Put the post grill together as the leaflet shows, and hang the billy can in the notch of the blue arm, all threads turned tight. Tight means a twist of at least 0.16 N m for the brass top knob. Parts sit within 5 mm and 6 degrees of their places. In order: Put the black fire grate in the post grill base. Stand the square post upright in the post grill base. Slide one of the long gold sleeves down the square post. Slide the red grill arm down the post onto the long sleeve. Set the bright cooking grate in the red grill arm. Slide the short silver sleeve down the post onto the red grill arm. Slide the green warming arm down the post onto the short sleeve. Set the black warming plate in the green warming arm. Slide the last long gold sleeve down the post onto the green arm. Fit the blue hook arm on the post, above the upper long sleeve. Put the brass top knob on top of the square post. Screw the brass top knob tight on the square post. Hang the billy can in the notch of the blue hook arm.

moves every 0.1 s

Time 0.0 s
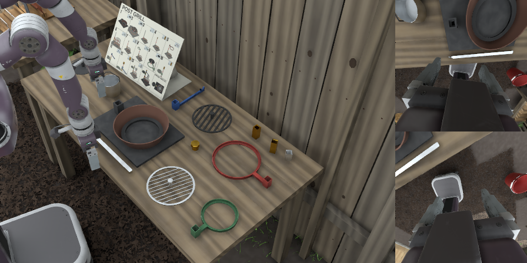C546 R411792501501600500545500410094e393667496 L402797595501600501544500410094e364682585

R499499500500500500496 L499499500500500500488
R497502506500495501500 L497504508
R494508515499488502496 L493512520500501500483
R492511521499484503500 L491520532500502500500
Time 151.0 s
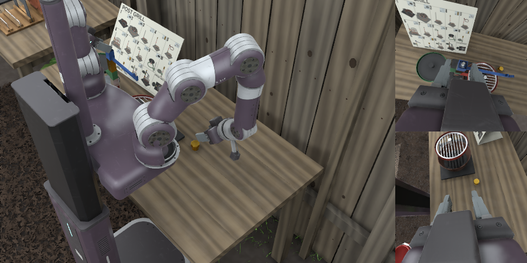C546 R506786523452569554575500567050e530678489 L411761614553569549569499427048e392653568

L528476534491488509500
L533483531490488508504
L535501514490488508500
L534519494490487508500
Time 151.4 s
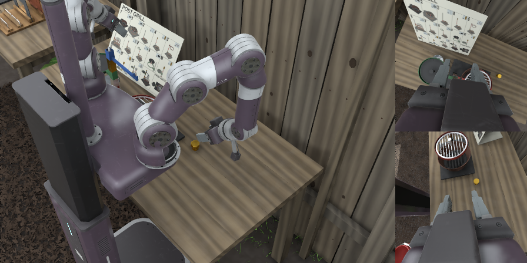C546 R506786523451568554575500567050e530678489 L425753627533583544581499442052e407648563

L532531478489487507500
L529536471488488507503
L528537468488488507500
L528538468488488506500
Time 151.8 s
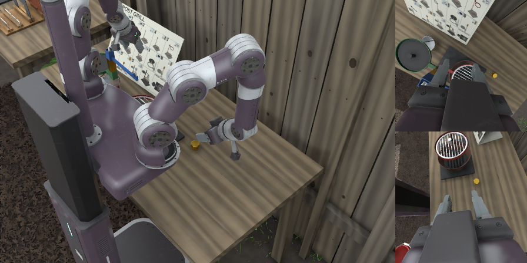C546 R506786523451568554575500567050e530678489 L439768617515593534591500459055e418654567

L528538469487488505500
L528538469487488504503
Re499500500 L528538470487488503500e546520526
L528537470487488502500
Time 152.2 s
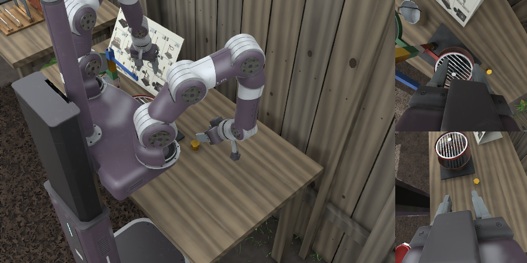C546 R506786523451568554575500567050e529678489 L452784604504598518597501477058e434663574

L526533473488490502500
L523529476489492501500
L522529476492493500503
L525534475495496500500
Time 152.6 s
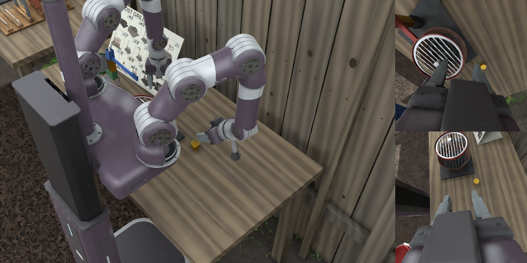C546 R507786523451568554575500567050e529678489 L464798594499600503600501490061e453673582

L528536473498498499500
L529537473
L529537474
L529538474
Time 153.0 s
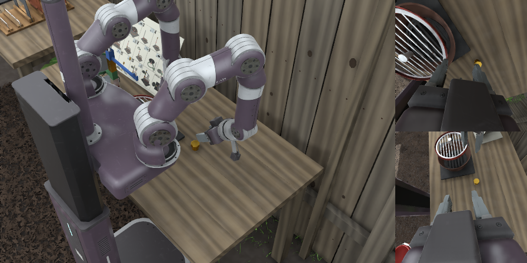C546 R506786523451568554575500567050e529678489 L476812584499600500600501492061e469688577

L529537474
L528537474
L528536475
L527534476
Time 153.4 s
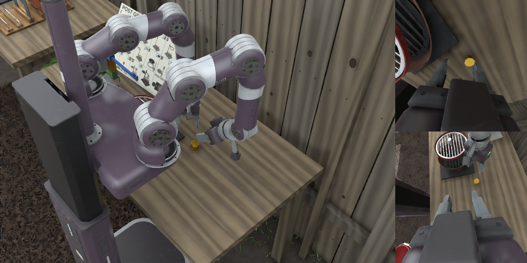C546 R507786523451568554575500567050e529678489 L489828573499600500600501492061e480704567

L522527481
L511514490
hold
hold
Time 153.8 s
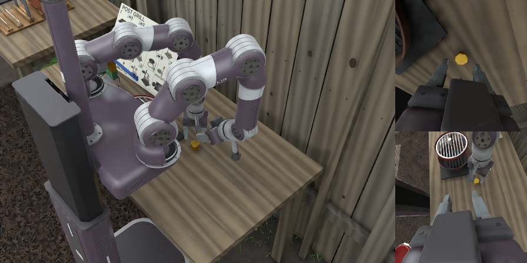C546 R507786523451568554575500567050e529678489 L497837566499600501600501492061e483712562

hold
hold
L500515501500499500500
L501530501500497500500
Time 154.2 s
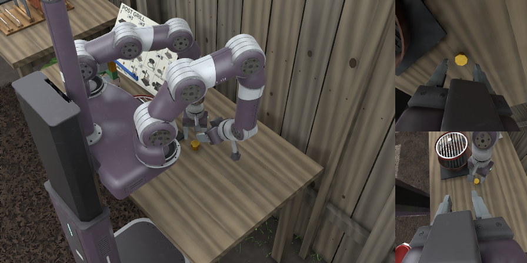C546 R506786523451568554575500567050e529678489 L498839566500600500600500493061e483714562

L499532500
L499526500500499499500
L498515500
hold
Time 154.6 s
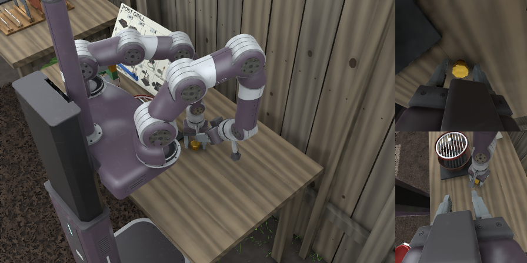C546 R507786523451568554575500567050e529678489 L498851566500600500600500495061e483726562

hold
L499499500500500500460
L499499500500500500460
L499499500500500500460
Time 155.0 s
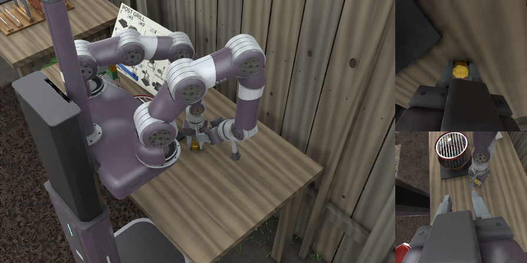C546 R507786523451568554575500567050e529678489 L498851566500600500600500495037e483726562

L499499500500500500490
L499496500500499500490
L497479502500499500490
L494461505499498500500
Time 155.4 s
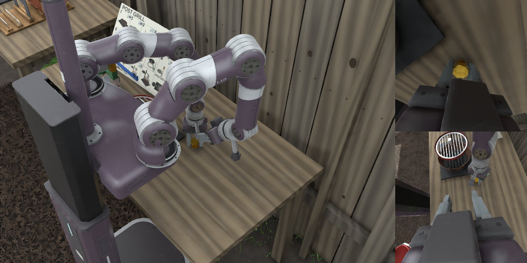C546 R507786523451568554575500567050e529678489 L497847567500600500600500496037e483722562

L486453511499495503500
L477454518498492505500
L472458522498490506500
L470460524498488506500
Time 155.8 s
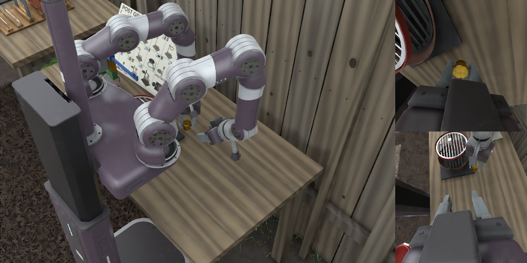C546 R507786523451568554575500567050e529678489 L489828573495600497600505507037e478703569

L469461524498487505500
L469460524498487504500
L470461524499487504500
L470461525499486503500
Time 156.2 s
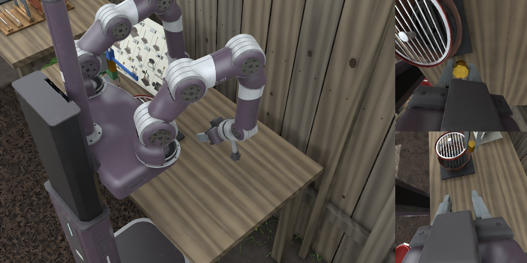C546 R506786523451568554575500567050e529678489 L474810585490599493595512528037e467687579

L470461525500486502500
L470461525500486501500
L471461525500485500500
L471460525501485500500
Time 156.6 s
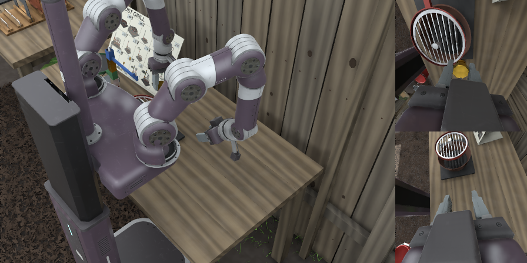C546 R506786523451568554575500567050e529678489 L462793596492599491587512548037e452673584

L471460525502485499500
L472461525503485499500
L472461526504485498500
L472461526505485498500
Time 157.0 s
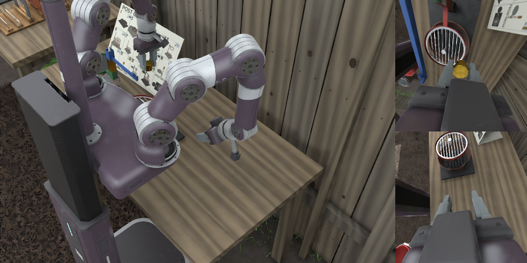C546 R506786523451568554575500567050e529678489 L449777607497600494574506567037e435660582

L471461527506485498500
L471461527506485498500
L470461526507486497500
L468463525507486498500
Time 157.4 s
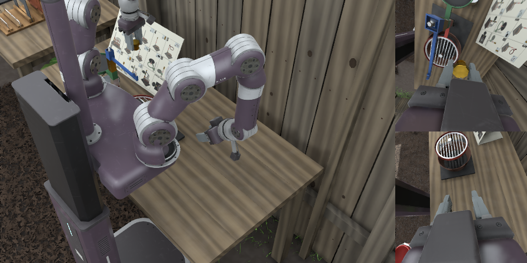C546 R506786523451568554575500567050e529678489 L437760618502600503558496581037e421651575

L461469518505484499500
L454477510501483500500
L451487500498483501500
L452494494496483502500
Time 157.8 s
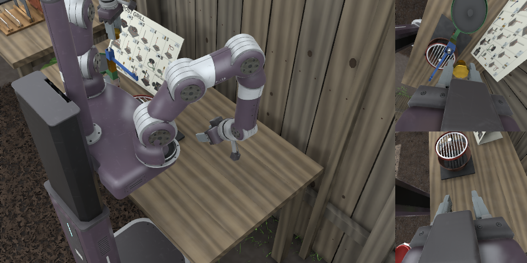C546 R506786523451568554575500567050e529678489 L417753621502600504536496593037e412648569

L454497491496483502500
L458498491497484501500
L474499494498490501500
L490499497
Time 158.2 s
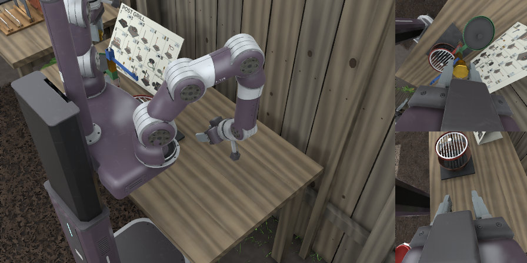C546 R506786523451568554575500567050e529678489 L404753618500600500519500598037e406647568

hold
hold
hold
hold
L499498498
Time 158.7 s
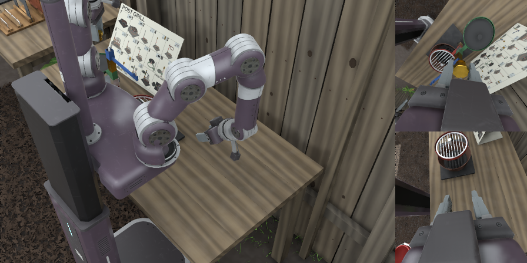C546 R506786523451568554575500567050e529678489 L404753618500600500519500598037e406647568

hold
hold
hold
L507503496
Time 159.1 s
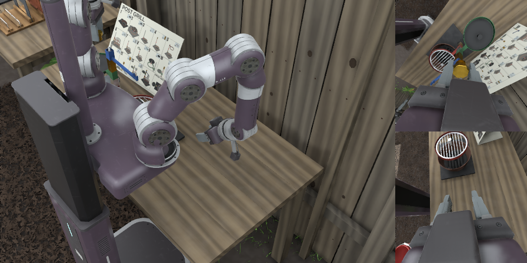C546 R506786523451568554575500567050e529678489 L404752618500600500519500598037e406647568

L514507494500500501500
L517508493
L517507492499500501500
L512507494
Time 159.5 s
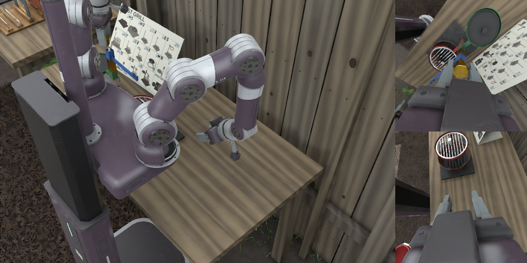C546 R506786523451568554575500567050e529678489 L411757615498600499519502598037e409648569

L507508496
L503508497500500500500
L500507499
hold
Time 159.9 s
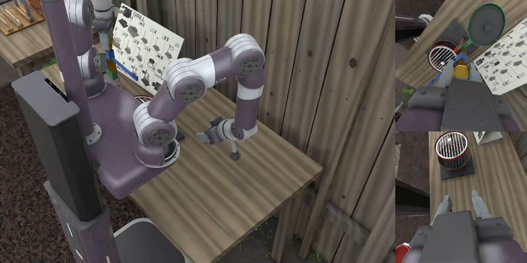C546 R506786523451568554575500567050e529678489 L413760614498600498519502598037e410649572

L499500499
hold
hold
L499502499
L499505499
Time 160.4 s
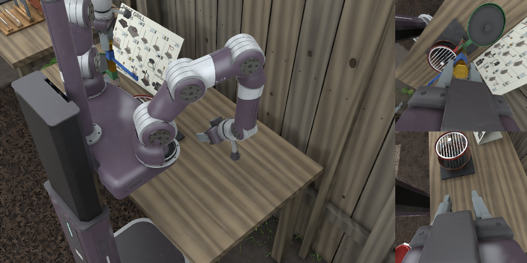C546 R506786523451568554575500567050e529678489 L413761615498600499519502598037e410649573

hold
hold
hold
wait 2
Re501500500 Le500505498
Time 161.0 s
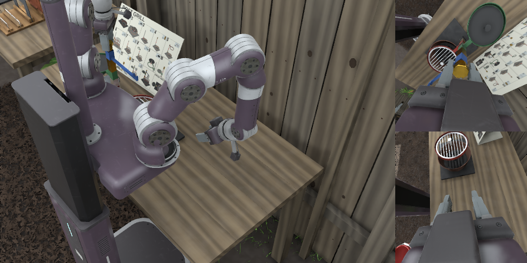C546 R506786523451568554575500567050e529678489 L413761615498600499519501598037e410649573

hold
hold
hold
L499502499500523500500
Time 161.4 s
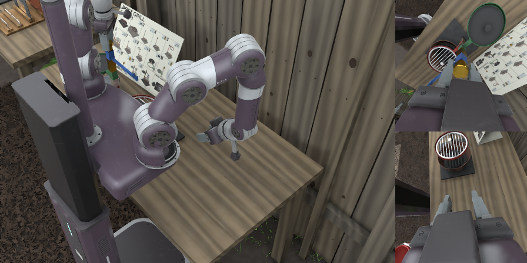C546 R506786523451568554575500567050e530678489 L413761615498600499523501597037e410650572

L499502499500545500500
L499502499500553499500
L499502499500554499500
L499502499500555499500
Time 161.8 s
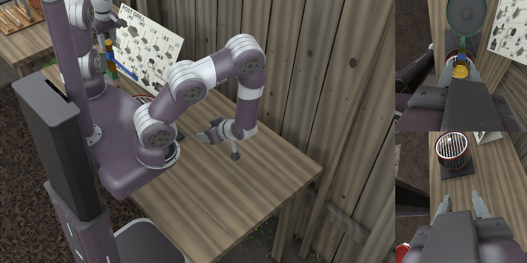C546 R506786523451568554575500567050e530678489 L413761615497600501585502553037e410650572

L499501499500554499500
L499501499500554499500
L500501499500555499500
L500501499500555498500
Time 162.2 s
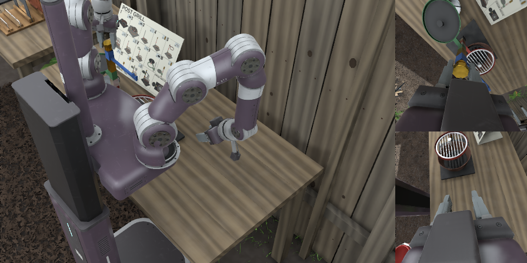C546 R506786523451568554575500567050e530678489 L413762615498600502597503475037e410650571

L500501499500554498500
L500501499500554498500
L499501498500555499500
L499501498500554499500
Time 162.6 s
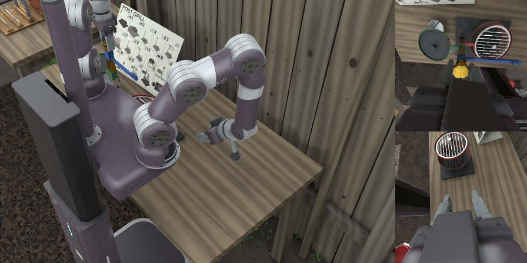C546 R506786523451568554575500567050e530678489 L413762615501600503549503413037e410650570

L499501498499554499500
L499501499499555499500
L499501499499555499500
L499501498500554500500
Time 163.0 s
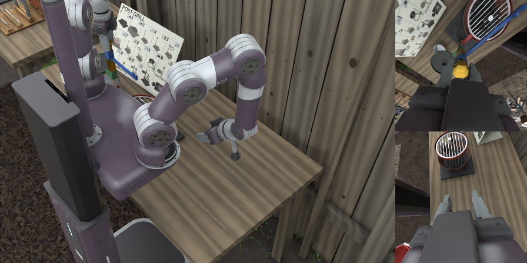C546 R506786523451568554575500567050e530678489 L413762615503600502480502402037e409650571

L499501498500554500500
L499501499500554500500
L499501499500551499500
L499501499500536499500
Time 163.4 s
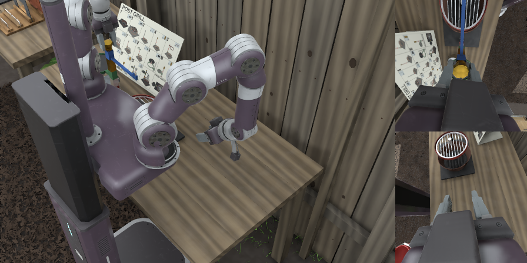C546 R506786523451568554575500567050e530678489 L413762614502600499413502450037e409651572

L499501499500518500500
L500501499500510500500
L500501499500509499500
L499501500500509499500
